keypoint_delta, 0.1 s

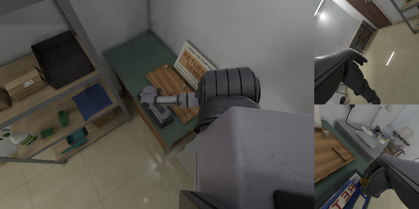R 50 890 312, 3 100 -3, 75 -4 -66, 23, tips 14 24 125, 22 62 126, 5 62 126, -11 40 66, -27 37 60. L -150 818 -324, -3 94 -34, 96 12 25, 96, tips 15 12 123, 26 -105 124, 5 -106 125, -16 -106 122, -40 -102 103. Base. Head -83 66. Camera 1751, 0 91 41, 100 0 0

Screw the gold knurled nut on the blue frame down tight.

R502502501516499495477501504t502512497i500497498m500497497r500500498l500500498 L500500500t500500500r500500500 B500500500
